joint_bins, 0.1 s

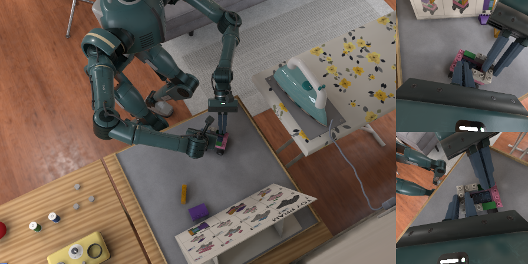R joints 104 52 -113 77 -38 78 -91, 496 -237 90, -17 63 -76, 96 27 0, 15. L joints 72 2 -74 77 -122 49 14, 547 -192 85, 40 -68 -61, -86 -51 0, 3. Torso joints 237. Base. Camera 779 -800 1391, -21 38 -90, 86 51 1

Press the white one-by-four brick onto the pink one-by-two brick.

126 128 128 127 128 127 127 0 128 128 128 128 128 128 128 15 128 128 128 128
